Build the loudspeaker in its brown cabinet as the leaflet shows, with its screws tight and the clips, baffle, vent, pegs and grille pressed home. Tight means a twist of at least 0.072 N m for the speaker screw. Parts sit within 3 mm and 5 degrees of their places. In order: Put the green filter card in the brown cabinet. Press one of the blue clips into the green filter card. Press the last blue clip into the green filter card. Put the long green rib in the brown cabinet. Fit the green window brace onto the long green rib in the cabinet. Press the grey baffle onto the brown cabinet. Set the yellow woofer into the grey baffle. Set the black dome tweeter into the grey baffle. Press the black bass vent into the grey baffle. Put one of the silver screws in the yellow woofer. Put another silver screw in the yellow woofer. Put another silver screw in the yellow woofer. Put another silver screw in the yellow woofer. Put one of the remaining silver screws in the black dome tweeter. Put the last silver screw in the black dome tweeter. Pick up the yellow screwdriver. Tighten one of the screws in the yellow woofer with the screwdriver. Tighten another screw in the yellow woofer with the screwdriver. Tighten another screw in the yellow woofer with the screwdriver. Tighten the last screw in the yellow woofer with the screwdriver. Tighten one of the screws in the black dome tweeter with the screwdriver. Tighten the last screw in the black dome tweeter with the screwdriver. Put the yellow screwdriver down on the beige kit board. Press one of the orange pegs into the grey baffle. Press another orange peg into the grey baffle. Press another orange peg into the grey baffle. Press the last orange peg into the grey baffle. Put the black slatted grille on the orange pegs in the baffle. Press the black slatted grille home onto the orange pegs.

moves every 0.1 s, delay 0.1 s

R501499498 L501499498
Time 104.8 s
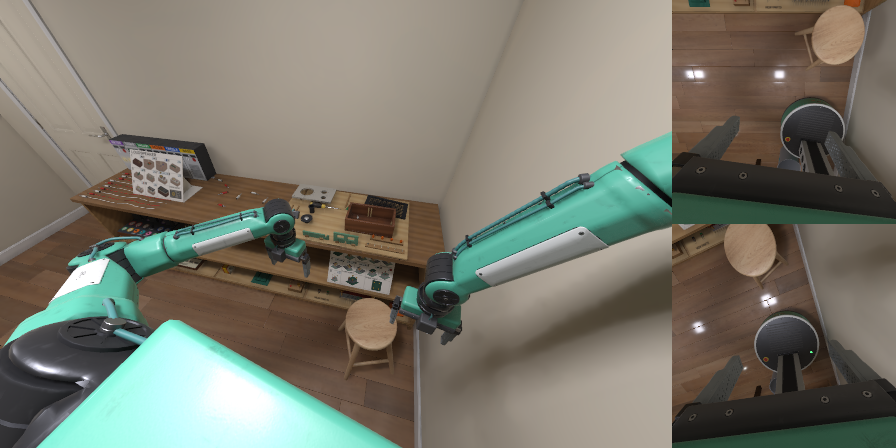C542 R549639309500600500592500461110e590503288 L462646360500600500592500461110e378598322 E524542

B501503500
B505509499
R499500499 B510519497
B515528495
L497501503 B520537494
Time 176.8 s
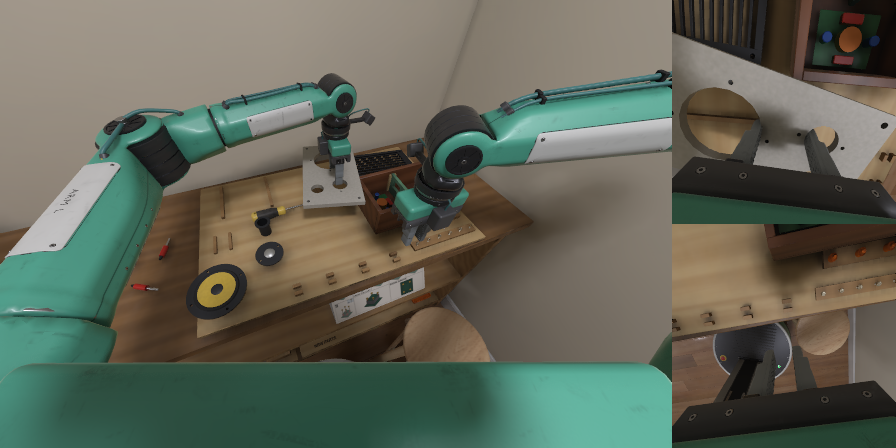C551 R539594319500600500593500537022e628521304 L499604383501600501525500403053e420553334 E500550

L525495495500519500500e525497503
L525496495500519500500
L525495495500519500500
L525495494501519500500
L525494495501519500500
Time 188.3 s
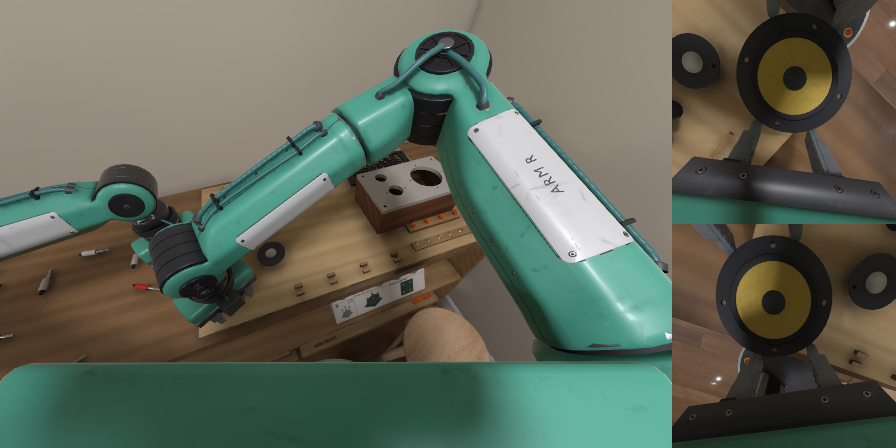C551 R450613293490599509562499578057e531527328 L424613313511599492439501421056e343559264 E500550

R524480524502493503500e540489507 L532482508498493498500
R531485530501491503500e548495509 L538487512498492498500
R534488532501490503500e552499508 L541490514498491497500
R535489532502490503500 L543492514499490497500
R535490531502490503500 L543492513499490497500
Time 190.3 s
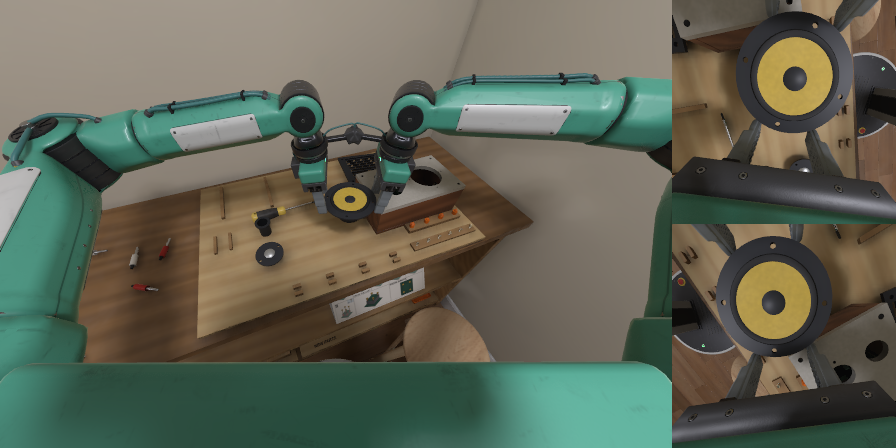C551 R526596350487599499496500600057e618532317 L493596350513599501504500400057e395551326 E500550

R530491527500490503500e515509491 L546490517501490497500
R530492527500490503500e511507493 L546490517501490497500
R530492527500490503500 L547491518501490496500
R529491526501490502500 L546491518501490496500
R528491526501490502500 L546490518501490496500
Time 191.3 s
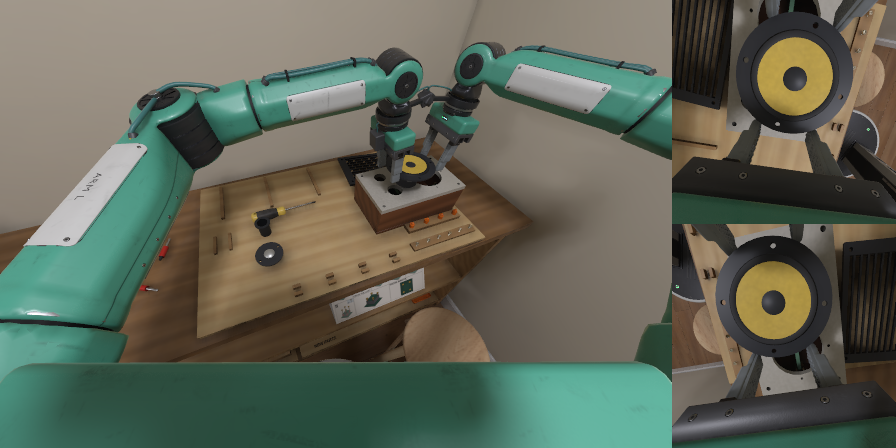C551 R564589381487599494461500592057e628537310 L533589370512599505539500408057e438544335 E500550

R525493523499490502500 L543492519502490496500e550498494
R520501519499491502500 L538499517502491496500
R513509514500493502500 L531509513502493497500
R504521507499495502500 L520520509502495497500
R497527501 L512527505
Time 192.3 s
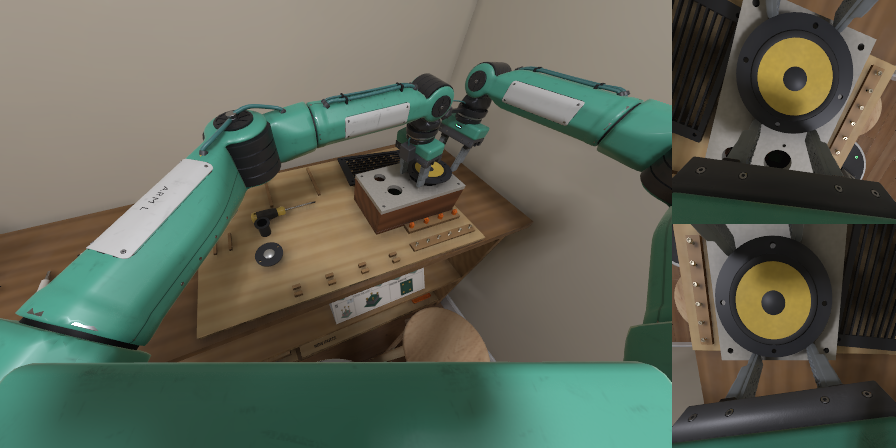C551 R580602394489599492447501585057e626544313 L551601379512599508553500415057e461551333 E500550

R490497495499499502500
R490498496 L504497502
R489501496499498502500 L503500502502498497500
R487504496499497502500 L502504501
R487506496e494502505 L502505501502498498500
R489505496 L503505501e503503499
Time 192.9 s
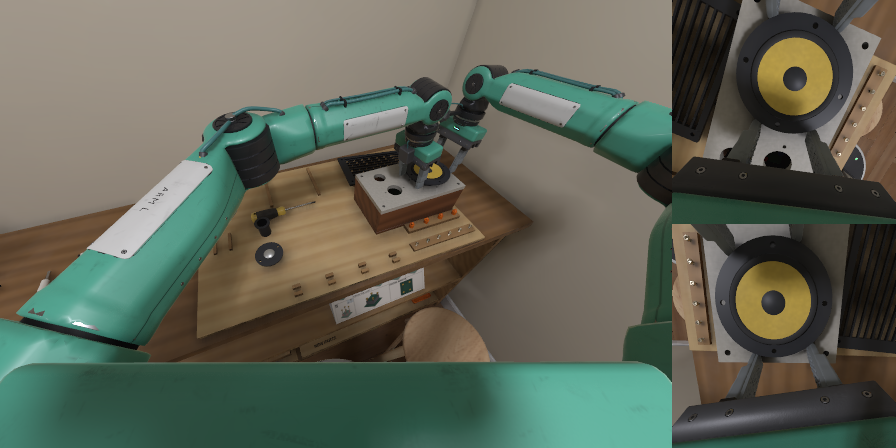C551 R579604394489599493446500584057e626545314 L550603379512599508555500416057e461552333 E500550

R492502496 L502502501e503501500
R494499497 L501498500e499501500
R496498498 L499497499e499501501
R497498499 L499497499
R498498499 L498497499
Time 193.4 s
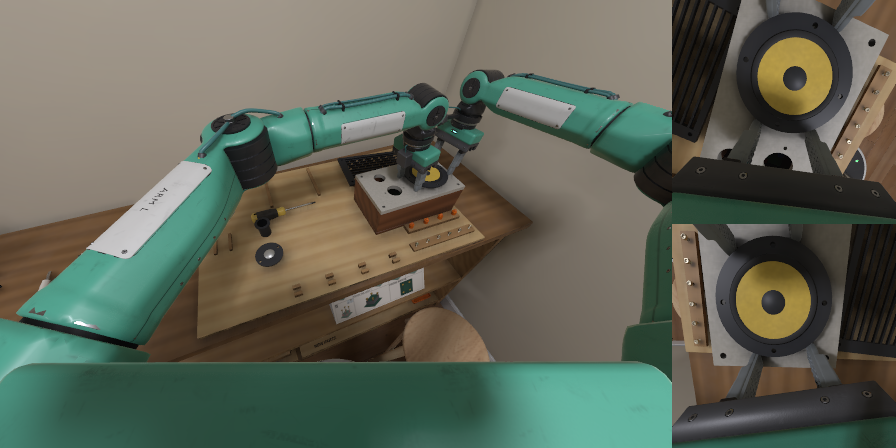C551 R579606394488599492445500584056e625545315 L549606379512599509555501417056e460553333 E500550

R499498500 L498498499
R501498501 L496498498
R502498501 L494499497
R502498500
hold
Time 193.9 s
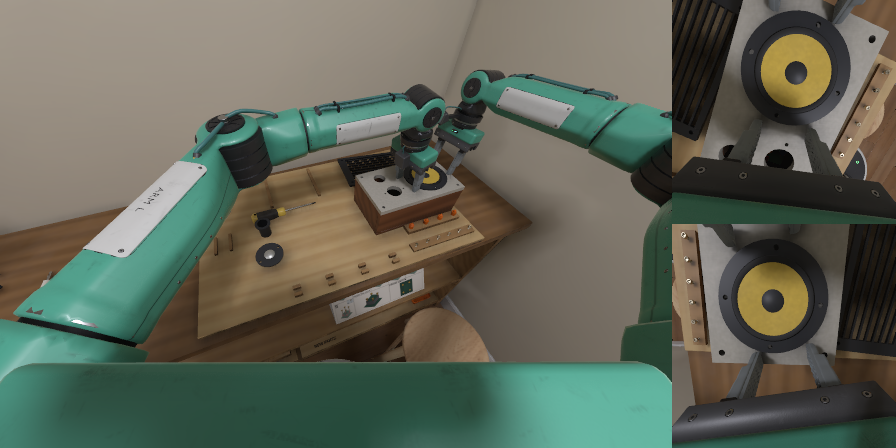C551 R579606395487599491445500583056e625546315 L548605378513599510555501417056e457553334 E500550

R500499499
hold
hold
hold
R498498499 L497498499
R497498499 L496498499
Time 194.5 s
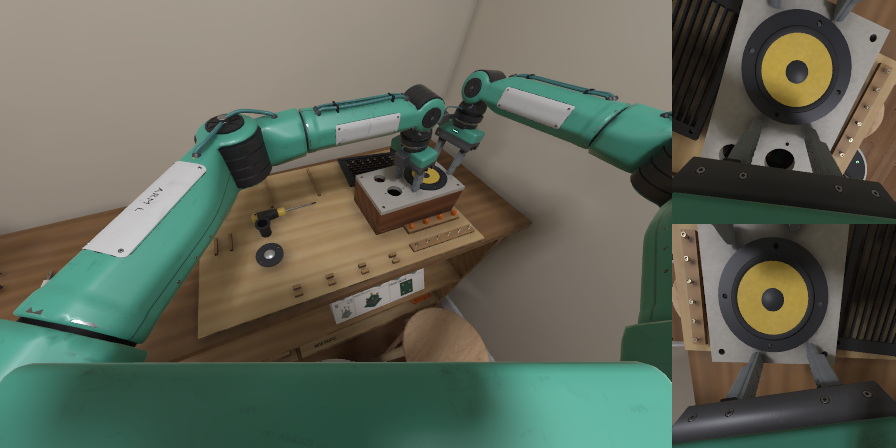C551 R580606395487599491445500584056e625546315 L548605378513599510555501417056e457553334 E500550

hold
hold
hold
R500500499502500497500 L501500499498500502500
R501501498504501495500 L502501499496500505500
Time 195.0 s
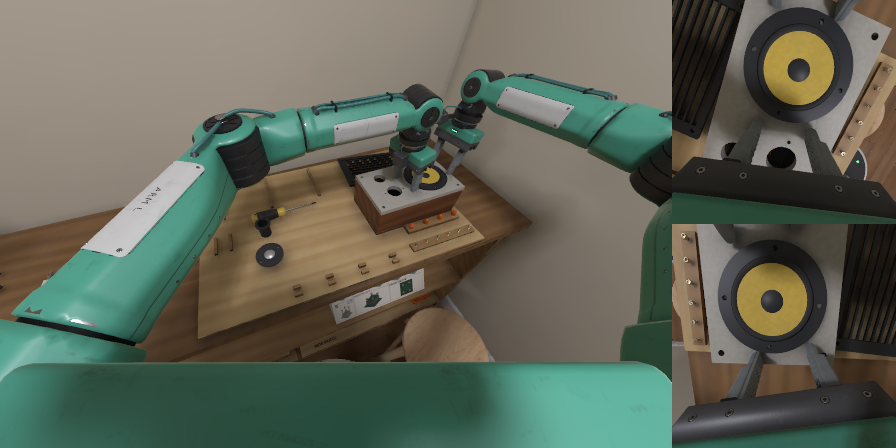C551 R579606395488599492445500584056e624546315 L547605379513599509555501417056e456553334 E500550

R502501498504501493500 L503501498495501507500
R502501498504501493500 L502500499496501507500
R499501498 L502499500
R497501497501500498500 L502499501
R496500497 L502499501500500500500
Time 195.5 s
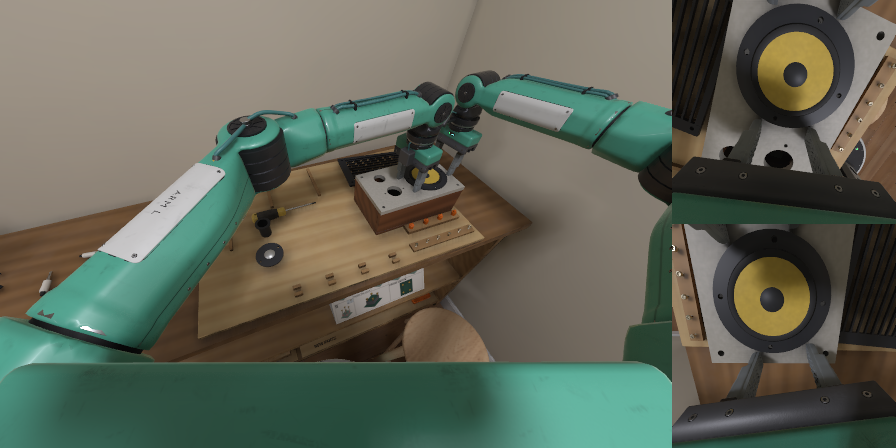C551 R580606395497600498446500584056e625544315 L549606379504600503555500416056e466552332 E500550

R496500497 L501499500
R496500498500498501500 L501499499500498500500
R496500499500496501500 L501499498500496500500
R496500500499495500500 L501499497500495500500
R496500501499494500500 L501499497501495500500
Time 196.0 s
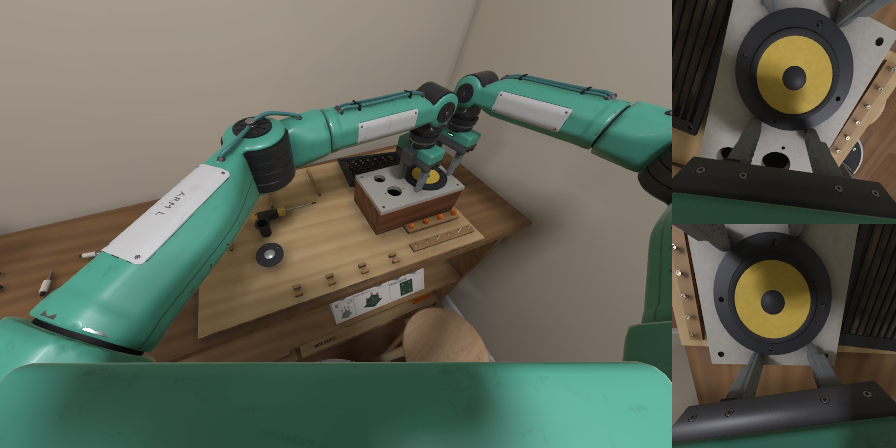C551 R579606395498600499444500583056e625544315 L550606379503600502556500417056e468553331 E500550

R497500501 L500499498501496499500
R499500500 L498498497
R502499501 L496497497
R503498502 L495497496
L495497497
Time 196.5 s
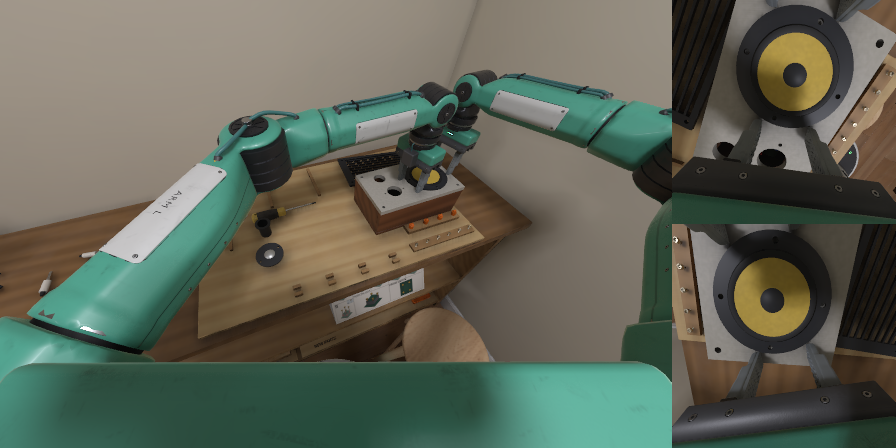C551 R580606396498600498440501580056e624544315 L550606378504600503561500420056e467552332 E500550

R500498500
hold
R499498499
R499497499 L499498499
R499489499 L498492498
R499480499501500499500 L494486496500500500536
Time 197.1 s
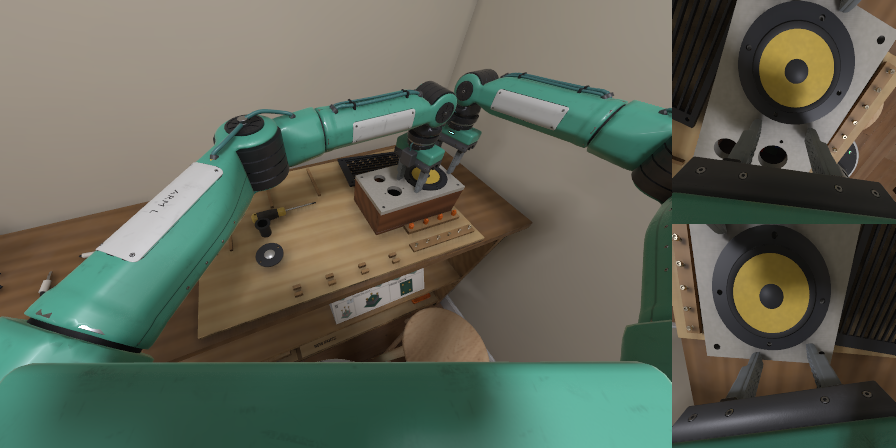C551 R580606397498600497440501580056e624544315 L549605377504600503561500420056e465552332 E500550

R499475499502500498500 L479488489500499500500e478492506
R499476499502500498500e496491501 L462494482500497500500e455494510
R499485499501500498500e496493501 L451499478500496500500e444498510
L449501476499496501500e444501506
L450502475499497501500e447502503
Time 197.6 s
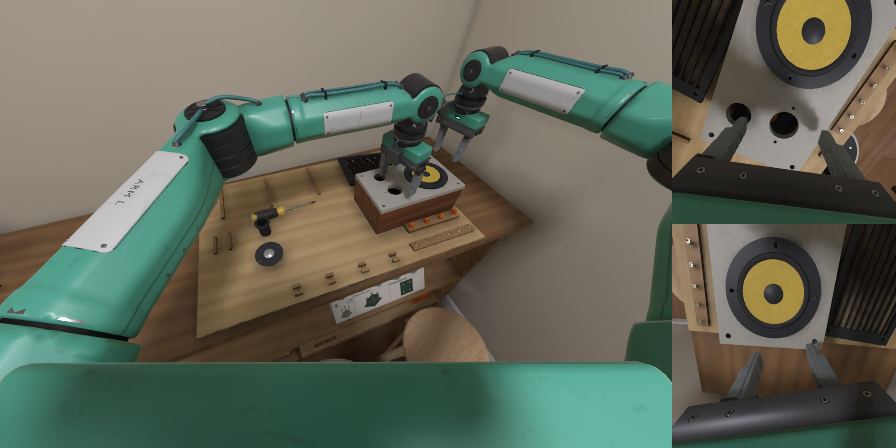C551 R580595397500600500440500580056e624539315 L536600371504600503563500423092e448548335 E500550

L450503475499497501500e447503500
L449505475499496501500e447503497
L449506475499496501500
L449508475499496501500
L450510475499496500500
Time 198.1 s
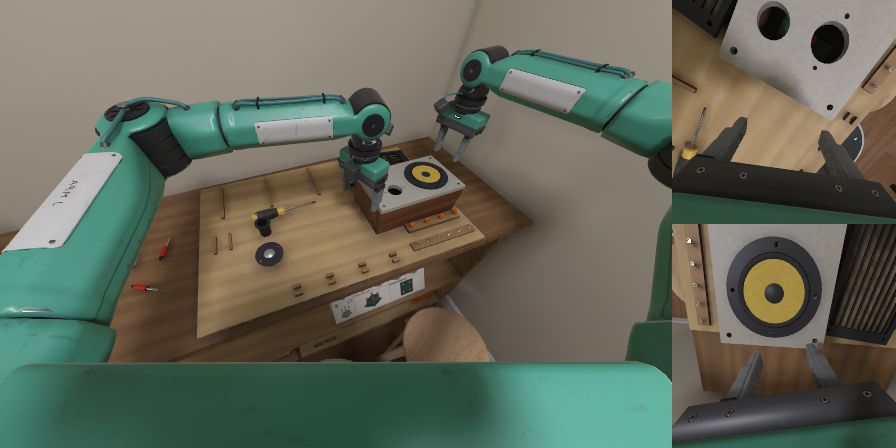C551 R580595397500600500440501580056e624539315 L511603358502600502568500427092e420548334 E500550

L450512475499496500500
L450512475499496501500e453504484
L450512475499497501500
L450512476499497501500
L450513476499496501500
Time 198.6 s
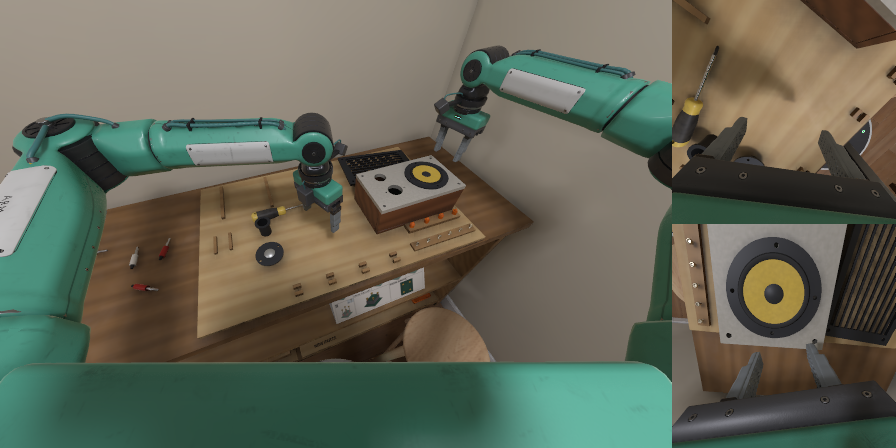C551 R581595397500600499440501580056e624539315 L486609345502600502573500431092e395551326 E500550

L451513476499496501500
L452512476499497500500
L455511477499497500500e459505468
L465510482499497501500e470502475
L478509488
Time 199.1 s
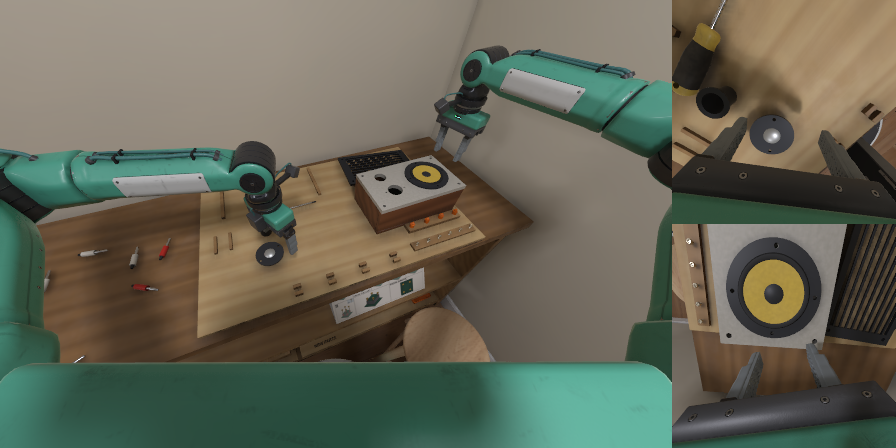C551 R581595397500600500440501580056e624539315 L461616332502600500577499436092e371555311 E500550

L490506494
hold
hold
hold
hold
hold
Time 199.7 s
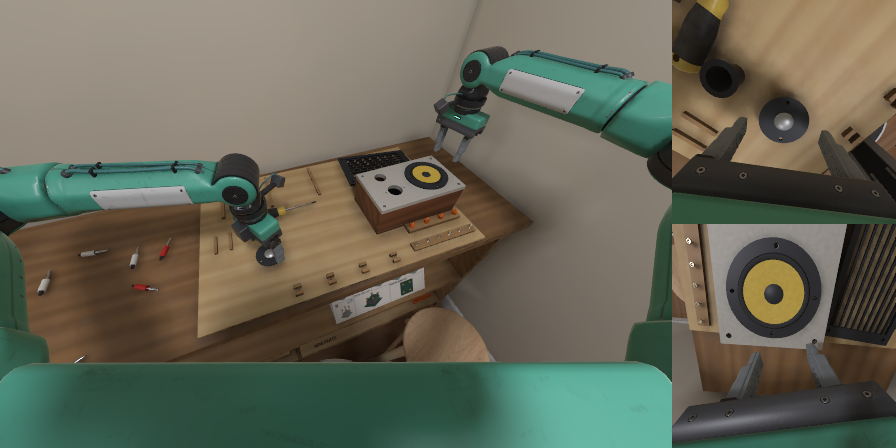C551 R581595397500600499440501580056e624539315 L456618329501600500578499437092e366556306 E500550

L501500500
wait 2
R500499499
hold
L500500499
R500499499 L500506499
L500512499501499500500
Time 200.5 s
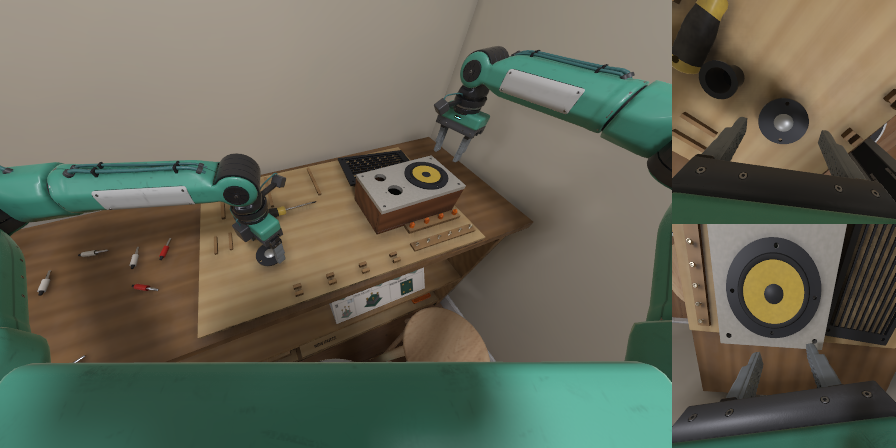C551 R581595397500600500440501580056e624539315 L456619329501600500578499437092e367556307 E500550

L499515499
L499513499
L500508499
hold
hold
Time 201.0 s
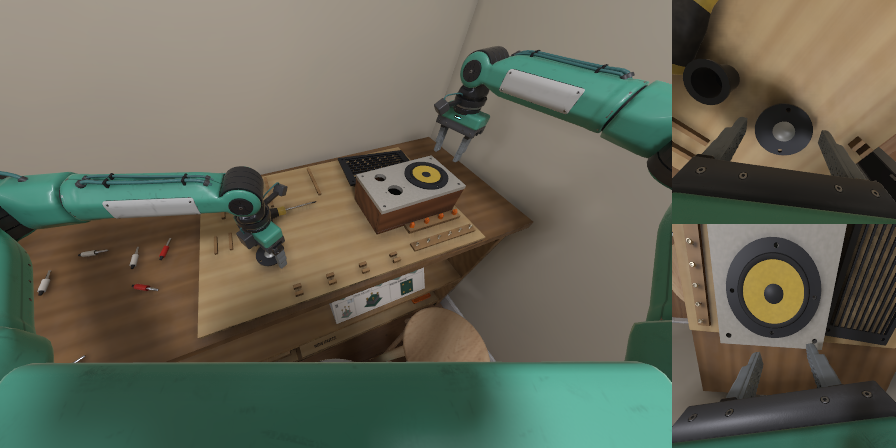C551 R581595397501600500440501580056e624539315 L456625329501600500578500438092e367560306 E500550

hold
L500499499500500499460
L500499499500500499460
L499499499500500500460
L499499499500500500490
L500499499500500500490
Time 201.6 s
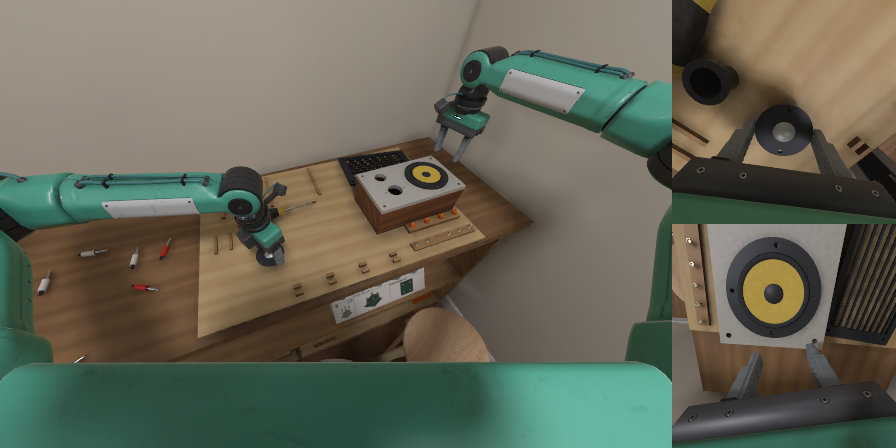C551 R581595397501600500440501580056e624539315 L456625329501600500578499438071e367560306 E500550

L500499499500500500490
L500494499
L500485500
L508477504500502500500
L523473510500504500500
L537474516500506501500
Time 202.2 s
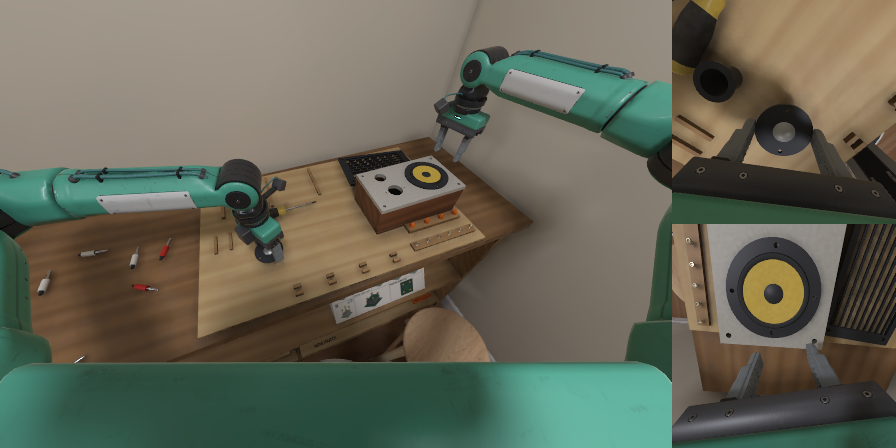C551 R581595397501600500440501580056e624539315 L456621329501600500578499438071e367558307 E500550

Re498502502 L546477521500508501500e544487534
L549481522501509500500e546488532
L549481522501509499500e546491528
L548482521501508499500e548493525
L547481522500508500500e548492522
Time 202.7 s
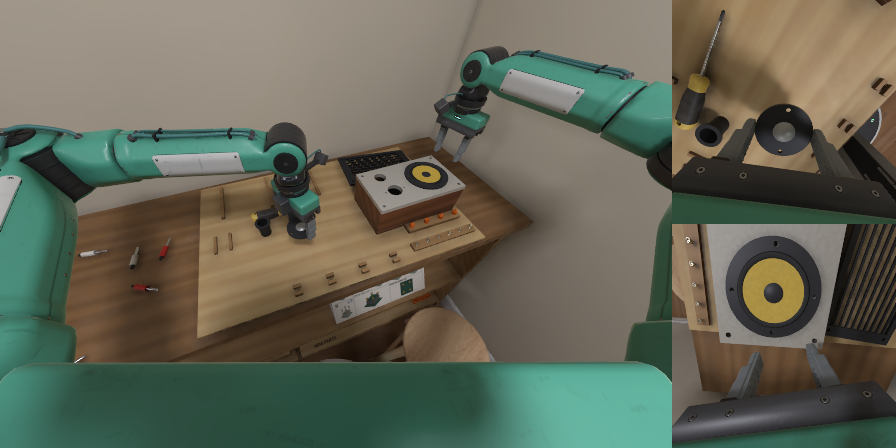C551 R581596397500600499440501580056e624539315 L479609341501600500568500427071e389552323 E500550

L547482522500508500500e550491519
L548481522501508500500e550492516
L548482521501508499500e550492513
L548484522501509499500
L548487522501509500500
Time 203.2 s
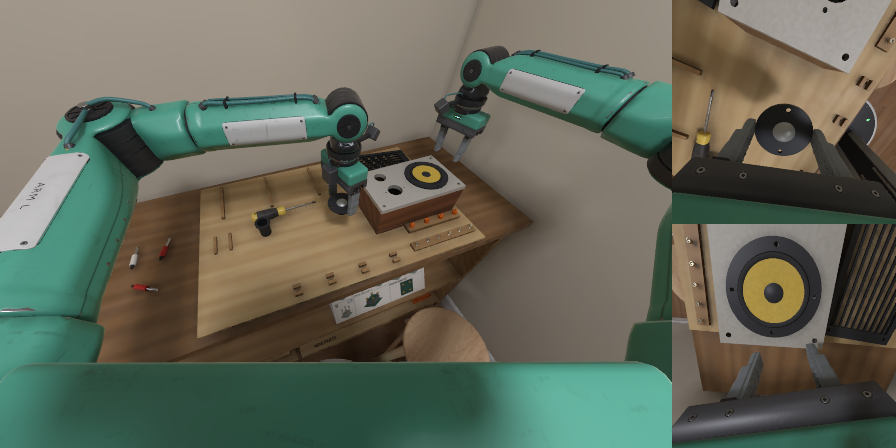C551 R581595397500600499440501580056e624539315 L502601352500600500558500419071e415547333 E500550

L549491523501509500500
L549494523501508499500
L548498523501508499500e556500499
L541500519501507500500
L530501514501506500500
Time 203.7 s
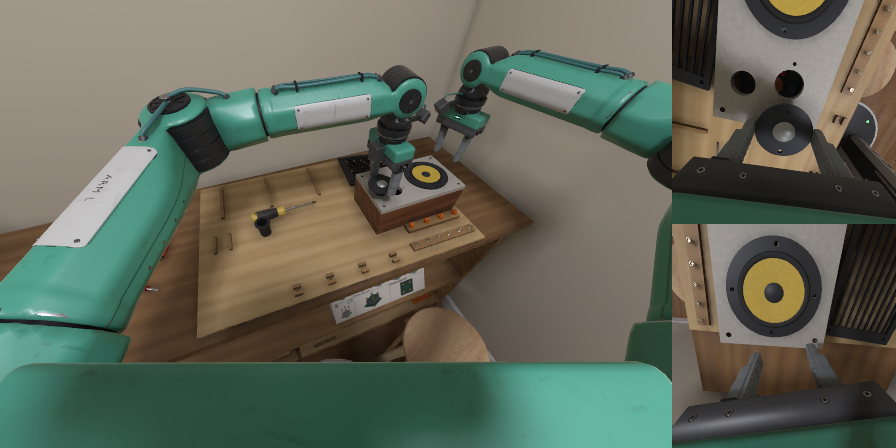C551 R581596397500600500440501580056e624539315 L530596367501600500543500410071e443545335 E500550

L516502508
L505501504
hold
hold
hold
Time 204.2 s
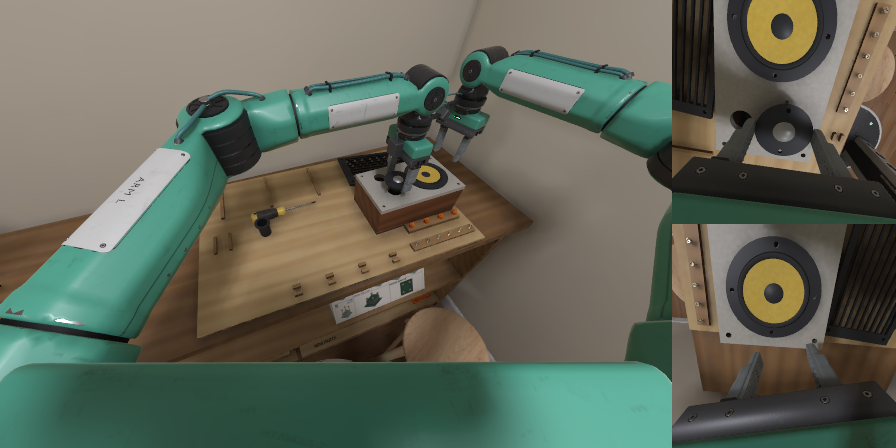C551 R580596397500600500440501580056e624539315 L539597371501600501538501408071e454546334 E500550

hold
hold
hold
L498499498
hold
L498498499
